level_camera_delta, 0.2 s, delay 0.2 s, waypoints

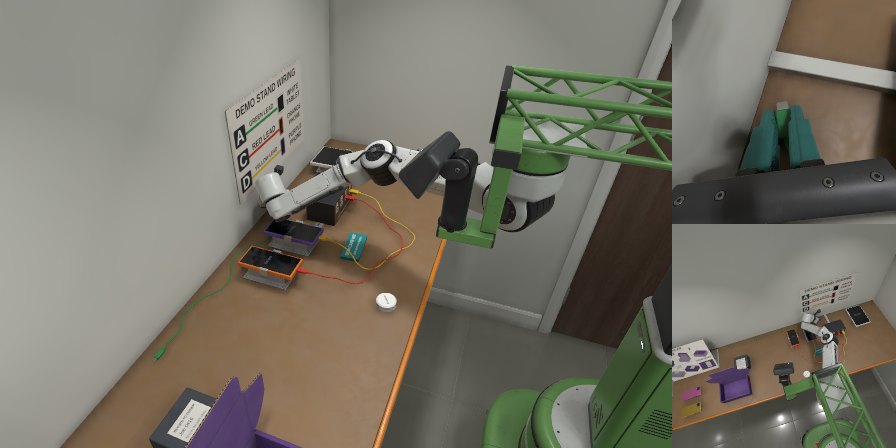R -202 899 1278, -3 75 66, 100 1 4, 16. Base. Camera 1740, 0 61 79, 100 1 0

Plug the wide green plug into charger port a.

R500432473500487500484 B500500500
